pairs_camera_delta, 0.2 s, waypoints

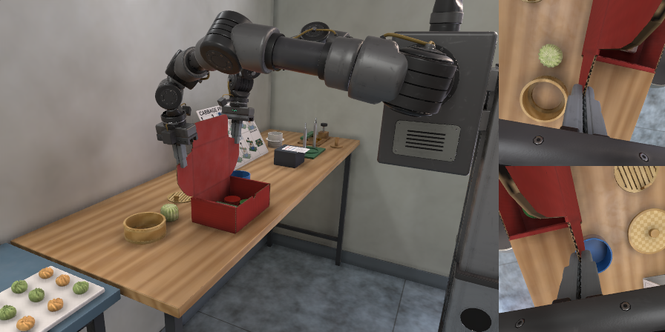R -50 -94 1383, -9 98 16, -88 -15 44, 2. L -198 -9 1120, 8 89 44, 88 15 -46, 2. Base. Camera 549, 2 -95 -31

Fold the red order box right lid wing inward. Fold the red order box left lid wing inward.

R: position x=+6 y=+2 z=-4 rotation rx=-0.1 ry=+7.5 rz=+2.9 grip=+2 | L: position x=+7 y=+0 z=-2 rotation rx=+0.1 ry=-7.7 rz=-2.2 grip=+2 | base forward=+0 left=+0 turn_left=+0.0
